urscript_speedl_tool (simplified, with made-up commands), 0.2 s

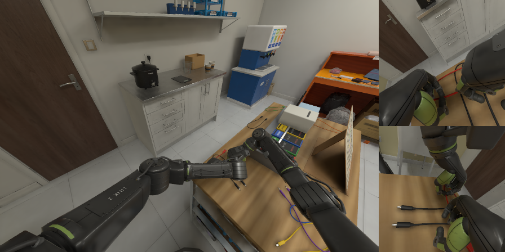R 236 607 387, -1 98 -18, -100 -2 -1, 10, tips 17 29 107, 18 65 108, 6 43 74, -10 40 66, -21 39 60. L 139 610 369, 12 99 11, 67 1 -74, 0, tips 18 -37 106, 20 -50 108, 6 -45 63, -10 -43 56, -22 -41 51. Base. Head 4 39. Camera 630, 0 63 78, 100 0 0

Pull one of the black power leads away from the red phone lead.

right: speedl(in_tool([-0.002, 0.024, 0.062, 0.00, 0.00, 0.00]), a=5)
right: rq_move(228)
right: set_thumb([0.000, 0.000, 0.000])
right: set_index([0.000, 0.000, 0.000])
right: set_middle([0.000, 0.000, 0.000])
right: set_ring([0.000, 0.000, 0.000])
right: set_little([0.000, 0.000, 0.000])
left: speedl(in_tool([0.000, 0.000, 0.000, 0.00, 0.00, 0.00]), a=5)
left: rq_move(255)
left: set_thumb([0.000, 0.000, 0.000])
left: set_index([0.000, 0.000, 0.000])
left: set_middle([0.000, 0.000, 0.000])
left: set_ring([0.000, 0.000, 0.000])
left: set_little([0.000, 0.000, 0.000])
set_base([0.000, 0.000, 0.00])
set_head([0.00, 0.00])
